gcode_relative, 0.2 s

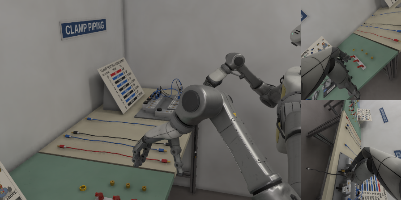R 517 -348 1007, 52 -20 -83, 36 93 0, 0, tips 17 39 133, 18 61 135, 7 49 68, -11 46 60. L 403 528 1052, 0 0 -100, -100 0 0, 104, tips 9 10 133, 25 -112 135, 7 -113 135, -11 -113 131. Base. Camera 120 1146 1469, 43 -85 -32, -89 -45 -1

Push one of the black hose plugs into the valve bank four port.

T1 G91 G1 X12.0 Y-22.3 Z3.1 A-0.8 B-1.7 C-7.8 S0.3
